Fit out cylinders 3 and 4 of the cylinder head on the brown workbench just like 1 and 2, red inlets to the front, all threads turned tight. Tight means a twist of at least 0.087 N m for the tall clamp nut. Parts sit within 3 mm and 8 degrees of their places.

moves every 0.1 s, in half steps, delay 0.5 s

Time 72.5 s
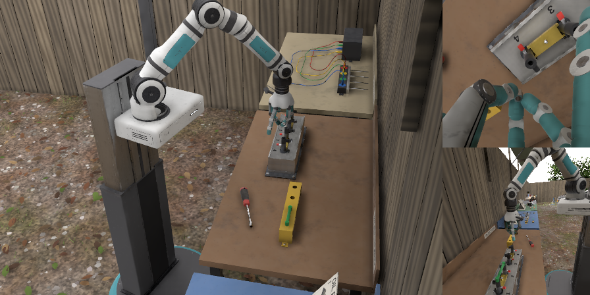C534 R553777711500600499596500471006t500490646i598468641m508511647r494508647l406470643e482648686

R496546497
R498546500
R498542500
R496532499t501504498m495494496
R496516499
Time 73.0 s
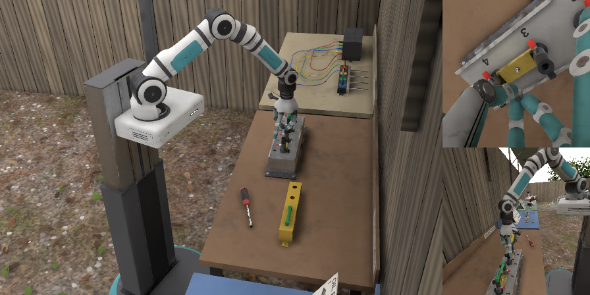C534 R557794721499600500597500476006t500490646i598468641m508511647r494508647l406470643e490661692

hold
hold
hold
hold
R498500498
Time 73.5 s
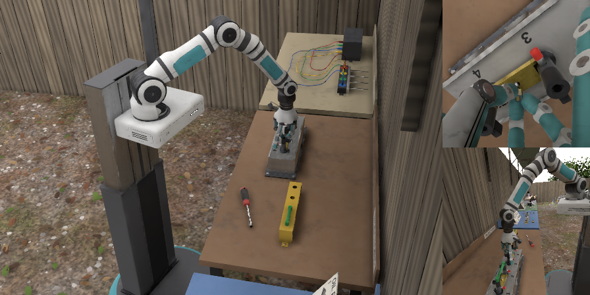C534 R557805721500600500597500476006t500490646i598468641m508511647r494508647l406470643e493667693

R498504498
R496504497
R496504499
R496504499
R496504499
R498504500
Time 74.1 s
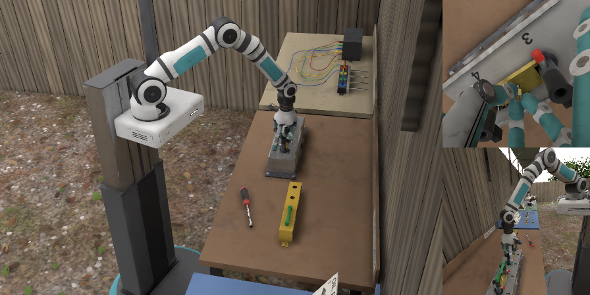C534 R557806721500600500597500476006t500490646i598468641m508511647r494508647l406470643e494668693

R498504500
hold
R496500499
hold
hold
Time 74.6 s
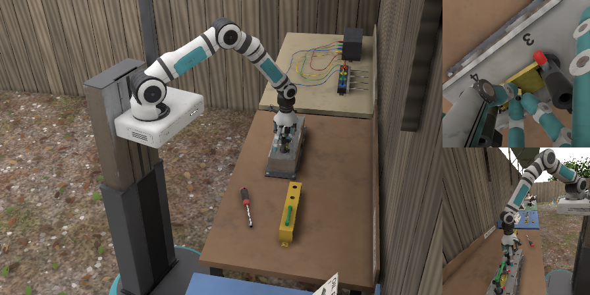C534 R557808721500600500597500476006t500490646i598468641m508511647r494508647l406470643e494669693

Rt500502499i502499499m497497498r502499499
R496498499t500501500i501500500m500499500r501500500
Rt500499500m500501500r500501500
R498496500m501501500r499501500
Rt500499500
Rt500498500m501501500r499502500l499500499
R500498498t500494500i503499498m503504500r497505500l498499499
R501498496t500491500i509497493m505507500r495508500l490497494
R501498496t500489500i508497494m506509500r493509500l489496493
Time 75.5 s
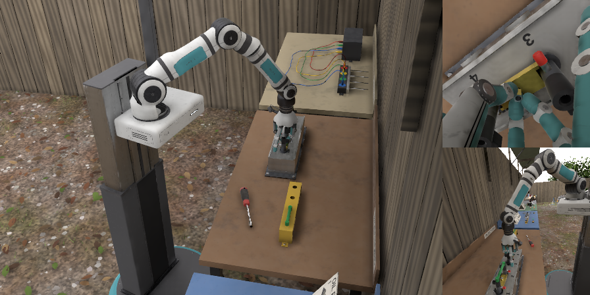C534 R557808721500600500597500476008t500489647i598468641m508511647r494509647l406470643e494669694

R501498496t500489500i511496491m507510500r493510500l488496492
R503498496t500489500m507510500r493510500l490497493
R503498496t500489500i506498495m508510500r493510500l492497494
R503498496t500489500i504499497m508510500r492510500l495498495
R501498496t500488500i504499497m508510500r492510500
R501498496t500488500i504499496m507510500r492510500l498499498
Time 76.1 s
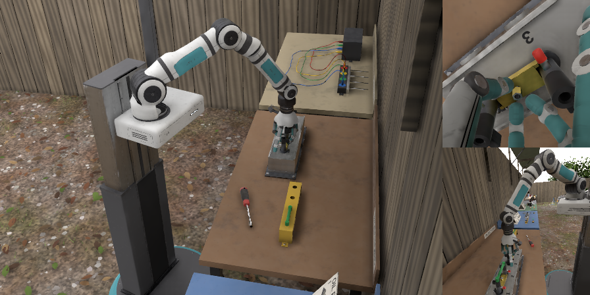C534 R558808720500600500597500476027t500478647i602467638m513518647r488517647l398467638e494670693

R501498496t500488500i504499496m507510500r493510500l496499496
R503498496t500489500m507510500r493510500l496499496
R503498496t500489500m507510500r493510500
R501498496t500489500m507510500r493510500l497499497
R501498496t500488500m507510500r493510500l498499498
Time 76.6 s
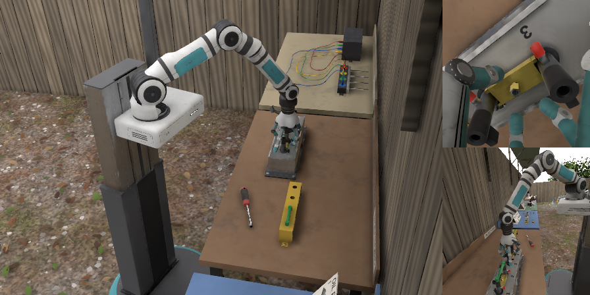C534 R559808720500600500597500476062t500461647i610464632m524533647r477531647l391464632e495670693

R503500496r495508500
R503500496m502503500l497499497
R503498496
R501498496
R501498496
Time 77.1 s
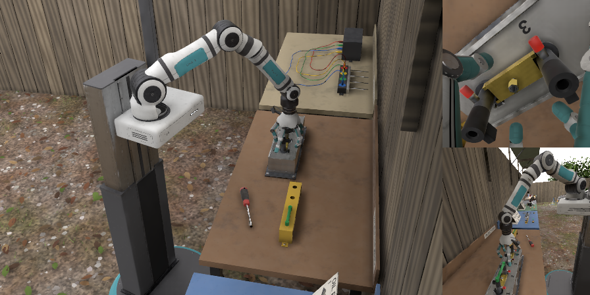C534 R561808719500600500597500476097t500444647i610464632m534547647r467545647l389464631e496671692

R501498496
R503498496500502498500
R503500496
R501498496500504500500
R501498496500506500500
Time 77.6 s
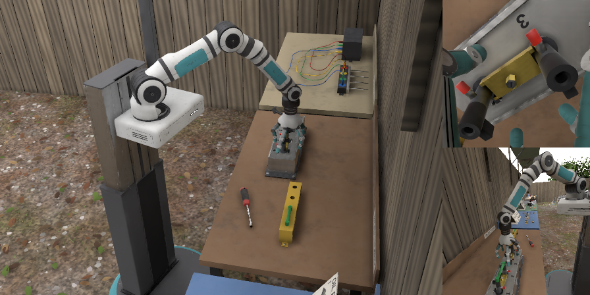C534 R562808718500600500597500476110t500437647i610464632m537551647r464551647l388464630e496672692

R502498498500508500500
R502498498500510500500
R503498496500510500500
R501498496500512500500
R501498496500514500500
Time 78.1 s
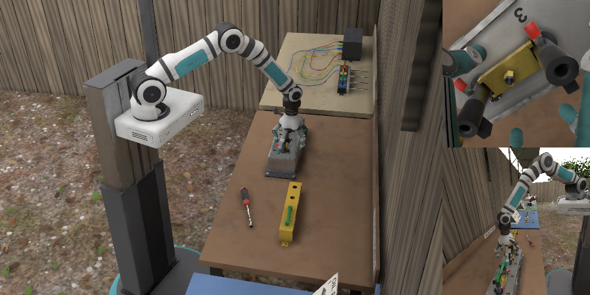C534 R563809717500600500596500473110t500437647i610464632m537551647r463551647l388464630e497673691

R503498496500514500500
R503498496500514498500
R501498496500516498500
R501498494500516500500
R503498495500514500500
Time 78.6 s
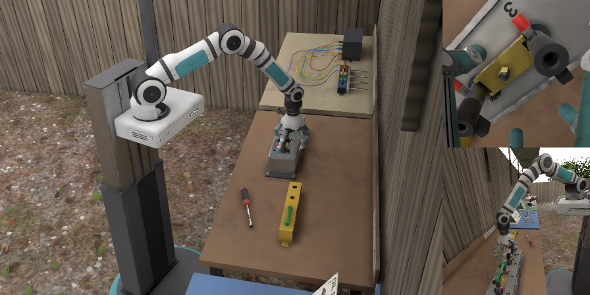C534 R565809717500600500593500463110t500437647i610464632m537551647r463551647l388464630e497674691

R503498496500514500500
R501498496500514500500
hold
hold
hold
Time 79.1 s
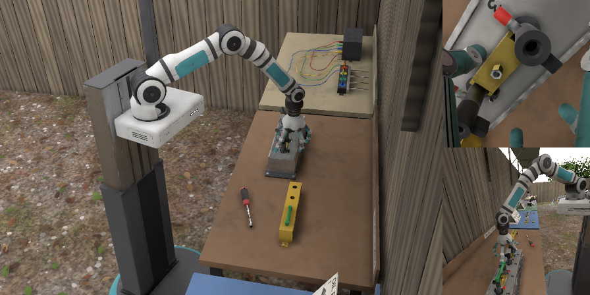C534 R566809716500600500587500450110t500437647i610464632m537551647r463551647l388464630e498674690

R505496497
R511496494
R520496494
R525496499
R520496500
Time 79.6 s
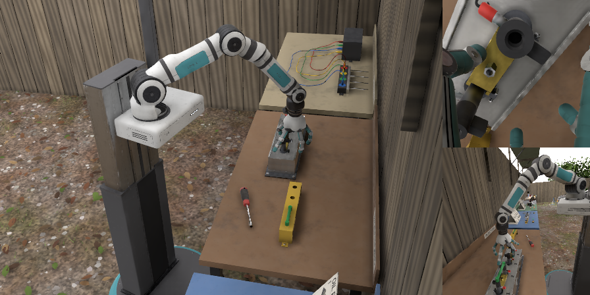C534 R567809715500600500583500444110t500437647i610464632m537551647r463551647l388464630e498675690

R515498497t500506500
R508498491t500507500
R502498488
R495496485500500500500t500504500
R487496483
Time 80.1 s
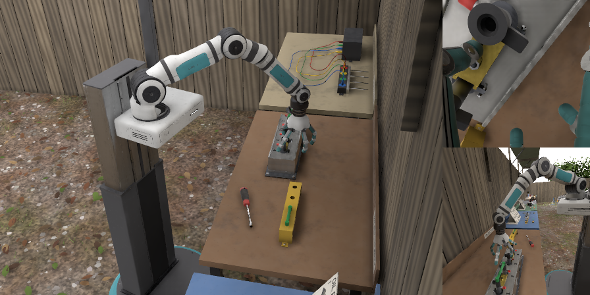C534 R572809715500600500583500444113t500432647i610464632m537551647r463551647l388464630e500678689

R483498484t500499500
R480498488
R481498494t500495500
R482498500
R486498507t500493500
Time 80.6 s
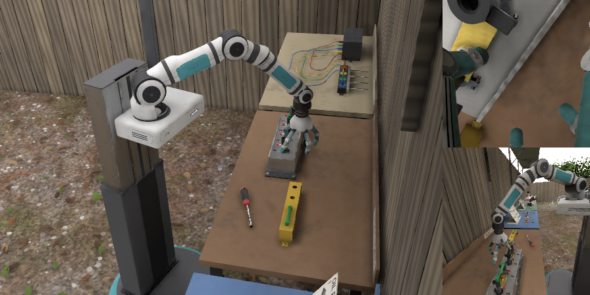C534 R573809712500600500582500443107t500442647i610464632m537551647r463551647l388464630e500678688

R494496511
R501496515t500495499
R509496518
R515496517
R518496514t500502500
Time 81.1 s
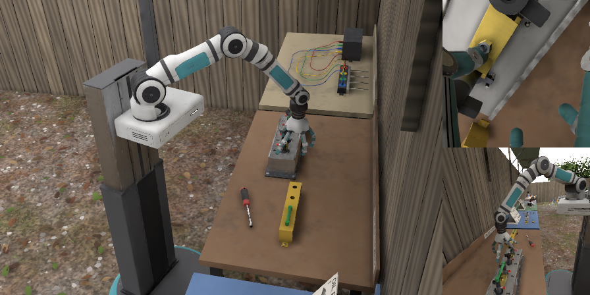C534 R569809710500600500583500444108t500439647i610464632m537551647r463551647l388464630e499675687

R517496508t500505501
R515498499t500507501
R510496492t500507501
R502496488t500506501
R495498485t500504500
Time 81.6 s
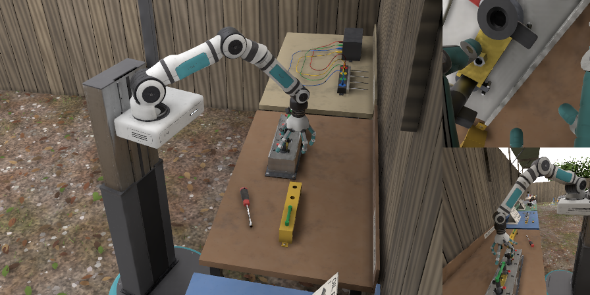C534 R571809714500600500583500444114t500430645i610464632m537551647r463551647l388464630e499677689

R487498483
R481498482
R479498485t500498500
R479498494t500496500
R482498500t500495501
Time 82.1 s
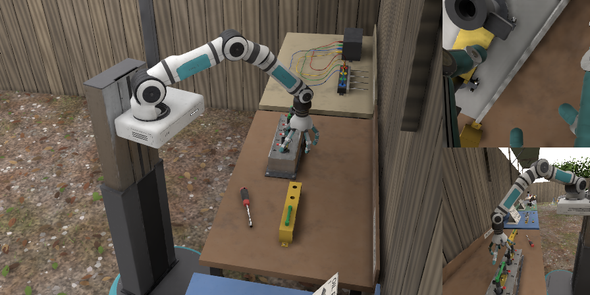C534 R574809713500600500582500443108t500439647i610464632m537551647r463551647l388464630e500678688

R489498506t500495500
R494498511t500494500
R501498516t500494500
R506498520
R514496519t500497500
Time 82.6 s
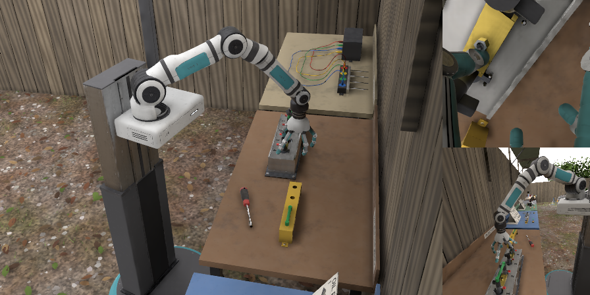C534 R569809710500600500583500444107t500441647i610464632m537551647r463551647l388464630e499675687

R518496514t500502500
R517496506t500505500
R515496499t500506500i504499496
R510496492t500507500
R502496488t500506500
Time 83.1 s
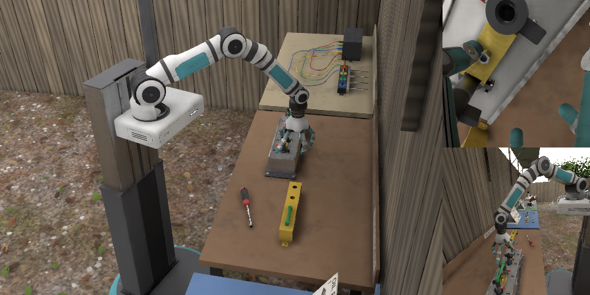C534 R570809714499600500583500444114t500431647i610464632m537551647r463551647l388464630e499677689

R495498485t500505500
R487498483
R481498482t500501500
R479498485t500498500
R479498494t500496500
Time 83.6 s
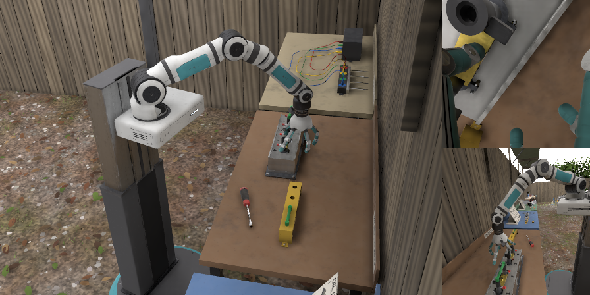C534 R574809713500600500582500443110t500437646i610464632m537551647r463551647l388464630e500679689

R484498501t500495500
R489498506t500495500
R494498511t500494501
R501496516t500494501
R507496518t500494500
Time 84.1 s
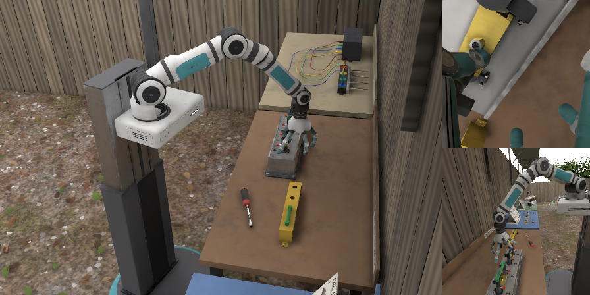C534 R570809710500600500582500443107t500441646i610464632m537551647r463551647l388464630e500676687

R514496519
R519496516
R519496508t500504500
R515496499t500506500
R508496491t500507500
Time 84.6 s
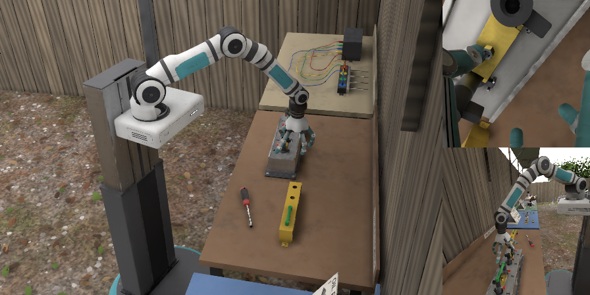C534 R569809712499600500583501445112t500433647i610464631m537551647r463551647l388464630e499676688

R500498488t500505500
R493498484t500504500
R487498483
R481498482
R479498485
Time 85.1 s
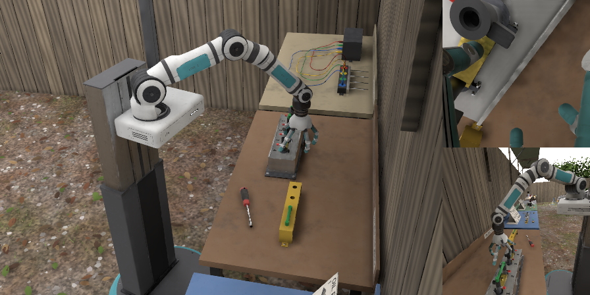C534 R573809714500600500583500444111t500435646i610464631m537551647r463551647l388464630e500679689

R479498494t500496501
R482498500t500495501
R488498508t500495500
R494498511t500494500
R499498516
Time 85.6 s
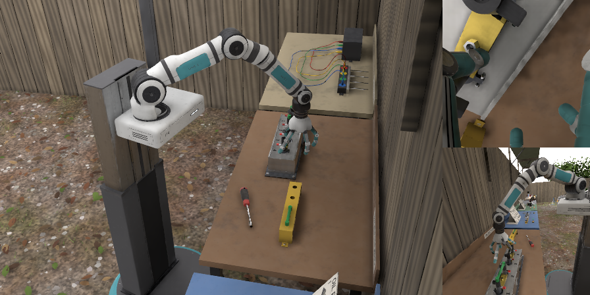C534 R572809710500600500582500443107t500442646i611464631m537551647r463551647l388464630e500677687

R505496517t500494500
R507496516
hold
Rt500503500
Rt500504500
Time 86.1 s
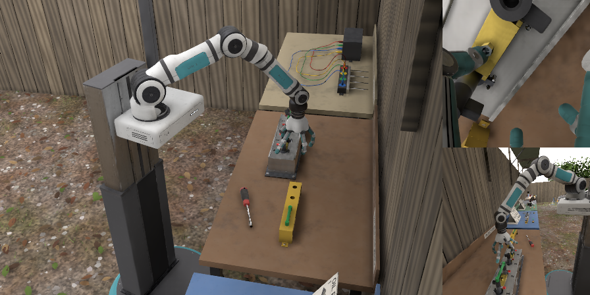C534 R569809711499600500583500444108t500439647i611464631m537551647r463551647l388464630e499675688

Rt500505500
Rt500507500
R507496504t500508500
R515496507t500509500
R517496506t500510500
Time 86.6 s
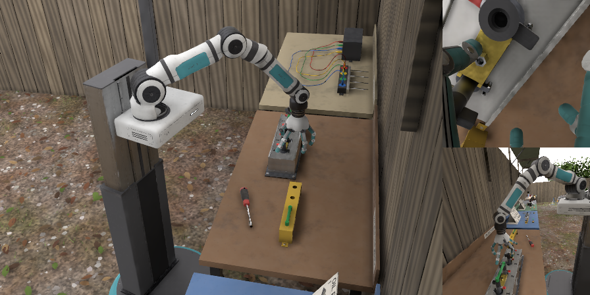C534 R569809713499600500583500444114t500431647i611464631m537551647r463551647l388464630e499676689

R516496499t500511500
R510496492t500510500
R502498488
R495498487t500498500
R489496485t500495500
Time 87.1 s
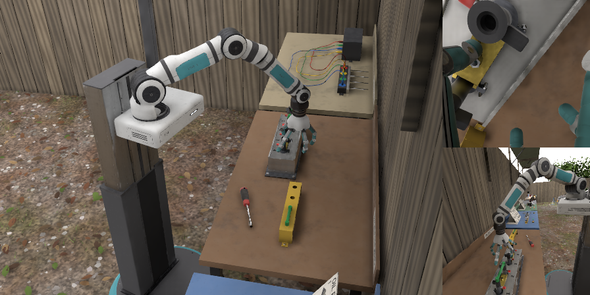C534 R571809715500600500583500444113t500432646i611464631m537551647r463551647l388464630e499678689

R485496485
R480498488t500495500
R481498494t500494500
R482498500t500493500
R484498507t500492500
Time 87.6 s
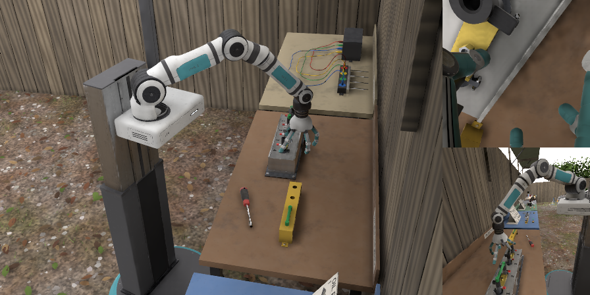C534 R573809712500600500583500444107t500442646i611464631m537551647r463551647l388464630e500678688

R491498513t500492500
R501498516
R507498518t500496500
R513496515
R516496511t500503501
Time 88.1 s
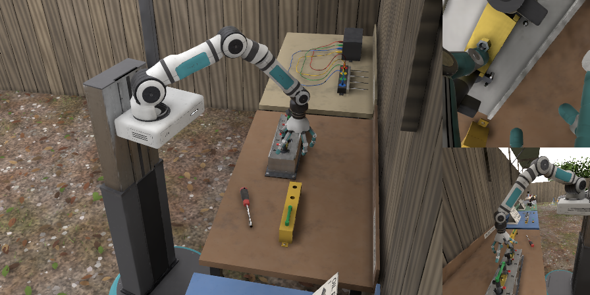C534 R569809710500600500583500444108t500440646i611464631m537551647r463551647l388464630e499675687

R517496508t500505501
R514496501t500507501
R507496493t500508500
R502498488t500507500
R495498485t500506499
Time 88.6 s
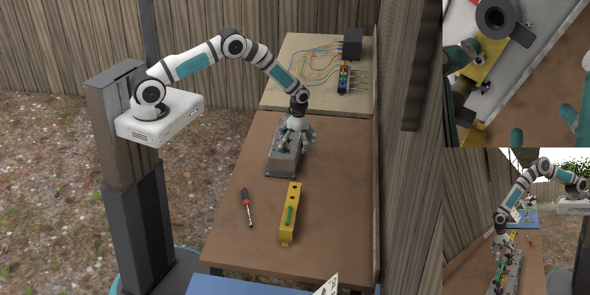C534 R571809714500600500583500444115t500429646i611464631m537551647r463551647l388464630e499678689

R487498483
R481498484
R480496488t500498500
R481498494t500496500
R484498499t500495501
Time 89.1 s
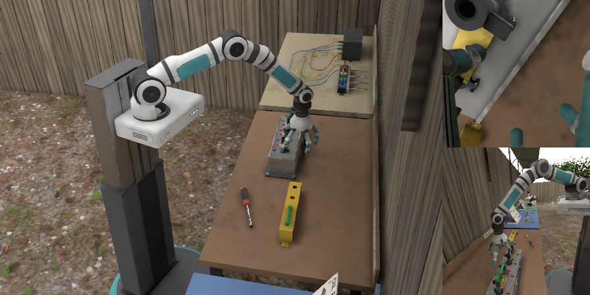C534 R574809713500600500582500443108t500439647i611464631m537551647r463551647l388463630e500679688

R487498505t500494501
R494498511t500494501
R501496515t500496500
R507496518t500496500
R514496519t500496499
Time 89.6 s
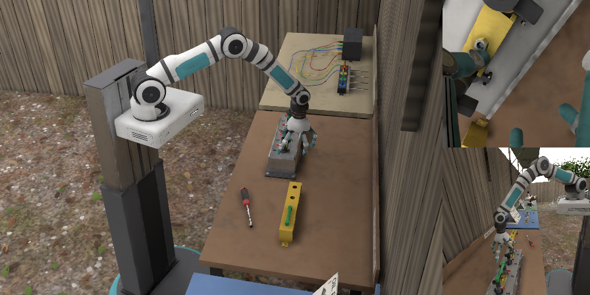C534 R569809710500600500583500444107t500442646i611464631m537551647r463551647l388464630e499675687

R519496516
R519496508t500505500
R515496499t500507500
R508496491t500507500
R500498488t500505500
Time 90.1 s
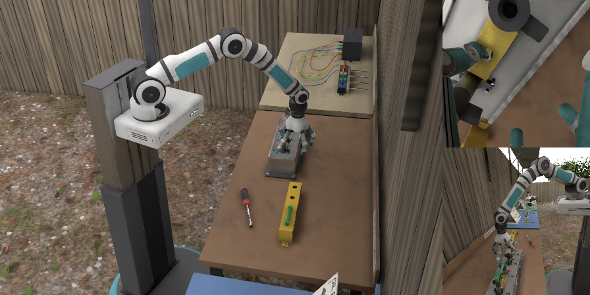C534 R569809713499600500583500445113t500432647i611464631m537551647r463551647l388463630e499676688

R495498487
R489498483
R481498482
R477498483
R479498492t500496501
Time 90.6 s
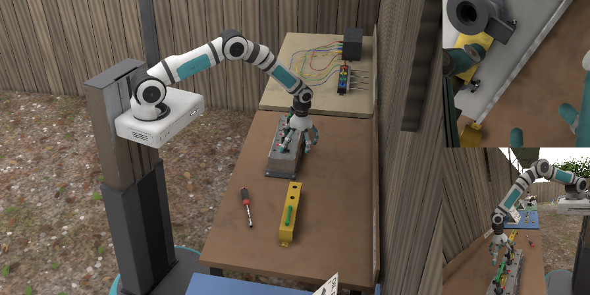C534 R574809714500600500583500444110t500437646i611464631m537551647r463551647l388463630e500679689

R482498500t500495501
R488496508t500496501
R494498511t500495500
R501498516
R506498520t500494500i503499497
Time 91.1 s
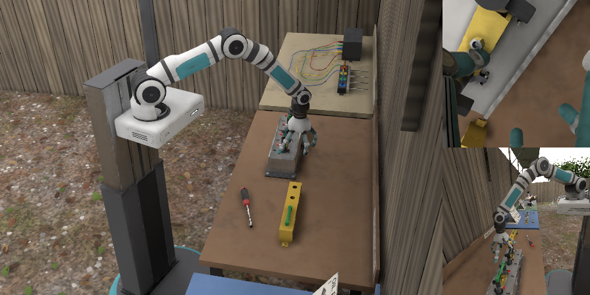C534 R570809710500600500582500443107t500440646i611464631m537551647r463551647l388463630e499676687

R512496521t500493500
R518496522t500492499
R524496523t500491499i502499498
R524496521t500492499
R523494517
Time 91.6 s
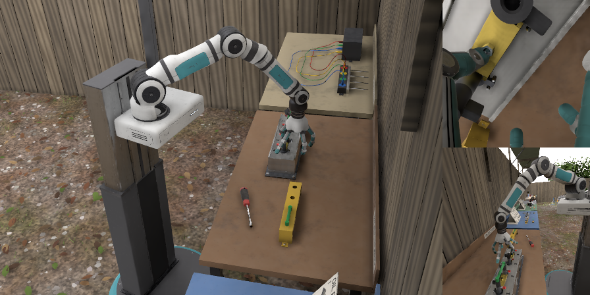C534 R569809711499600500584501445107t500441647i611464631m537551647r463551647l388463630e499676688

R520492512i500500499
R519492506
R516488499t500499500
R512480502t500503501i503499497
R507472507t500506501i504499496
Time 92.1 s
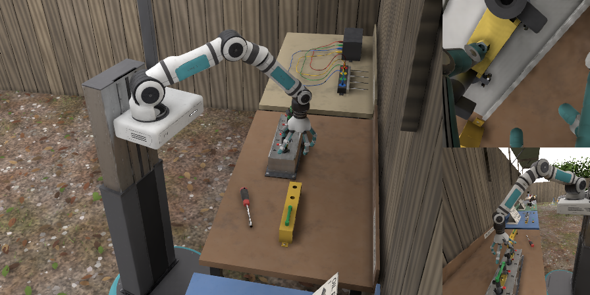C534 R571809711498600499586501449112t500434646i613463629m537551647r463551647l388463630e500679688

R502468513t500508501i504499496
R496468518t500508500i504499496
R485482523
R474496519i504499496
R473504513t500499500
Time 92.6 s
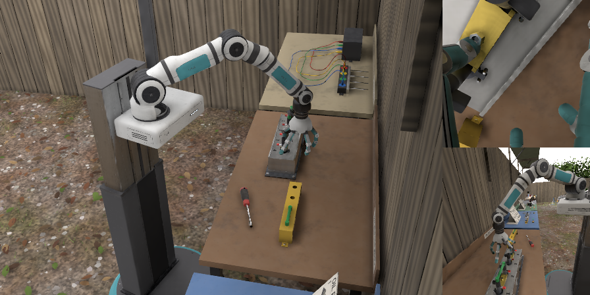C534 R572809710499600499585500448115t500429646i610464632m537551647r463551647l388463630e500678687

R478506510t500499500
R487506505
R491504502
hold
hold
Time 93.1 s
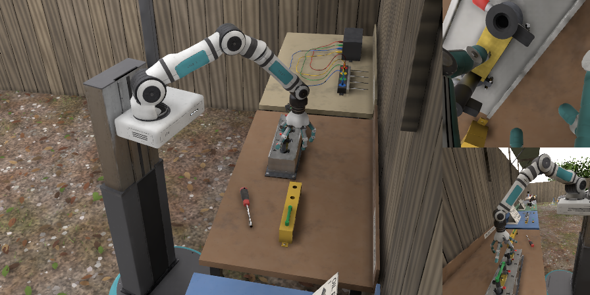C534 R568805715500600500583500444109t500438647i611464631m537551647r463551647l388464630e498673689

hold
R505506497
R511514494500498500500
R515512489
R519502486
R522498484500500498500
